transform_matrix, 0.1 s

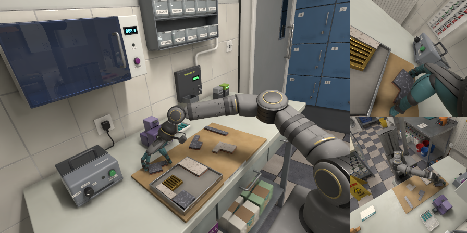R 579 165 25, 0 0 -100, 47 88 0, 81, tips 13 -10 104, 18 89 104, 3 89 105. Base. Camera 61 484 494, 69 -59 -41, -69 -72 -13
matrix: -0.880 0.474 0.001 0.579 0.474 0.880 0.000 0.165 -0.001 0.000 -1.000 0.025; gripper: 0.081; thumb: 0.013 -0.010 0.104; index: 0.018 0.089 0.104; middle: 0.003 0.089 0.105
base: 0.000 0.000 0.000

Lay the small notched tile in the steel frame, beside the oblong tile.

matrix: -0.881 0.474 0.003 0.579 0.474 0.881 -0.001 0.165 -0.003 0.000 -1.000 0.026; gripper: 0.069; thumb: 0.013 0.002 0.105; index: 0.018 0.081 0.105; middle: 0.003 0.081 0.105
